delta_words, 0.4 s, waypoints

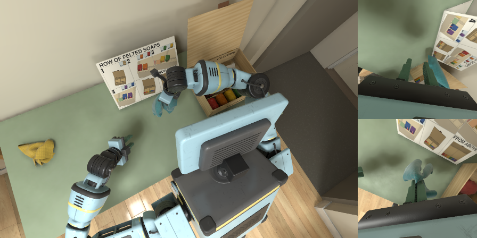R 13 764 342, -18 98 10, 39 -2 92, 2. L -139 862 160, 35 73 59, -15 -58 80, 30. Base. Camera 1868, 10 95 30, 99 -10 0

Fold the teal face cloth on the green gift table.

R left 1 up 3 near 4 cw 13 close 2 L right 15 down 8 away 28 tipnear 2 ccw 2 tipright 10 B500500500
